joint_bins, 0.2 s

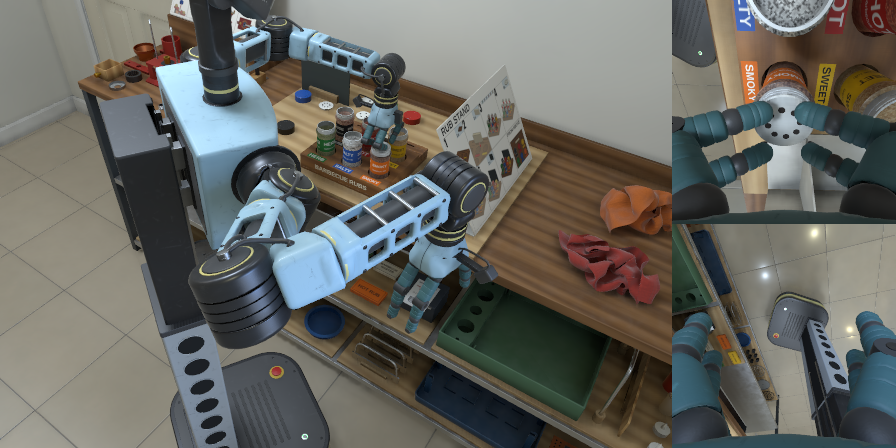R joints 63 129 -46 134 -62 93 -6, 242 -421 314, 0 0 -100, -95 -31 0, 112, tips 19 -66 131, 19 66 131, -19 66 131, -19 -66 131. L joints 84 43 -91 95 -95 86 83, 498 183 143, 0 0 -100, 85 52 0, 14, tips 19 15 108, 19 -15 108, -19 -16 108, -19 22 108. Torso joints 785. Base. Camera -139 -856 966, 33 66 -67, 91 -42 2

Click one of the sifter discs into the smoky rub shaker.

128 128 128 128 128 128 128 255 128 128 128 128 128 128 128 128 128 128 128 128 128 128 128 128 128 128 128 31 128 130 130 128 127 130 128 128 130 128 128 130 128 128 128 128
